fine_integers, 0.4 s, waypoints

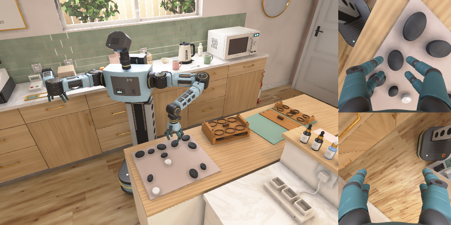R 78 -591 181, 0 0 -100, 0 100 0, 112, tips 19 -66 131, 19 66 131, -19 66 131, -19 -66 131. L 297 352 62, 0 1 -100, 36 93 0, 46, tips 19 31 131, 19 -31 131, -19 -31 131, -19 31 131. Base. Camera 1302 514 916, -83 -16 -54, -16 99 -4
7837,-59148,18127,2,-31395,-20,11170,1859,-6585,13116,1857,6570,13121,-1857,6570,13121,-1857,-6569,13121,29739,35241,6186,-5703,-30863,-82,4600,1883,3134,13132,1857,-3086,13108,-1857,-3078,13087,-1857,3081,13091,0,0,0

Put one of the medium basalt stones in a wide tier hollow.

7840,-59131,18136,1,-31403,1,11170,1859,-6583,13116,1857,6567,13123,-1857,6567,13123,-1857,-6567,13123,29877,35554,2559,-5528,-30943,-6,4623,1883,3148,13132,1857,-3102,13105,-1857,-3015,13079,-1857,3154,13086,-9,13,1
